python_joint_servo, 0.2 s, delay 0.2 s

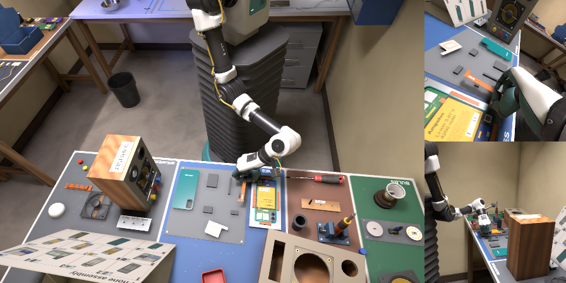R joints 14 2 75 -32 -112 138, 370 -363 28, 10 -18 -98, -78 -63 4, 0, tips 18 39 106, 18 59 108, 7 44 67, -10 41 59, -21 41 54. Torso joints 399. Base. Camera 650 -675 867, -49 33 -81, 66 75 -9
arm.servo_j([0.253, 0.038, 1.310, -0.564, -1.952, 2.407])
arm.gripper.move(0.000)
arm.move_thumb(0.018, 0.039, 0.106)
arm.move_index(0.018, 0.059, 0.108)
arm.move_middle(0.007, 0.044, 0.067)
arm.move_ring(-0.010, 0.041, 0.059)
arm.move_little(-0.021, 0.041, 0.054)
torso.move(0.399)
base.move(0.000, 0.000, 0.000)

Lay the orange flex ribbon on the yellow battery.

arm.servo_j([0.503, -0.040, 0.937, -0.589, -1.880, 2.529])
arm.move_thumb(0.018, 0.041, 0.105)
arm.move_index(0.019, 0.056, 0.107)
arm.move_ring(-0.010, 0.042, 0.058)
arm.move_little(-0.021, 0.040, 0.054)
